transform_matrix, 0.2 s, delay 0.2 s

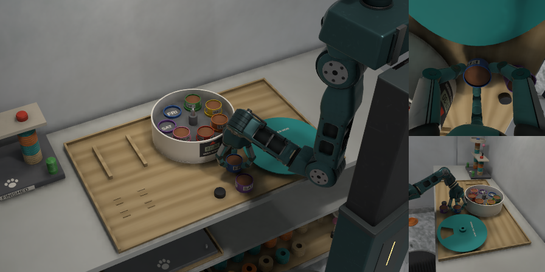R 388 37 45, 7 0 -100, -75 66 -5, 50, tips 0 -32 152, 29 17 152, -29 17 152. Base. Camera -566 960 1333, 57 -48 -67, -64 -77 0
matrix: -0.661 -0.748 0.067 0.388 -0.749 0.662 0.002 0.037 -0.046 -0.049 -0.998 0.045; gripper: 0.050; thumb: 0.000 -0.032 0.152; index: 0.029 0.017 0.152; middle: -0.029 0.017 0.152
base: 0.000 0.000 0.000

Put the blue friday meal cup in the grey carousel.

matrix: -0.661 -0.747 0.069 0.406 -0.749 0.663 0.003 0.039 -0.048 -0.050 -0.998 0.125; gripper: 0.035; thumb: 0.000 -0.022 0.149; index: 0.016 0.009 0.147; middle: -0.016 0.009 0.148
base: 0.000 0.000 -0.001
